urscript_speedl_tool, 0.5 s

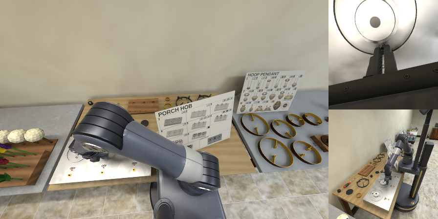R -356 695 160, 1 100 0, 99 -1 15, 7. Base. Camera 778, 0 81 59, 100 0 0

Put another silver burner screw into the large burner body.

speedl(in_tool([0.004, -0.011, 0.000, 0.00, 0.02, 1.57]), a=5)
rq_move(203)
set_base([0.000, 0.000, 0.000])
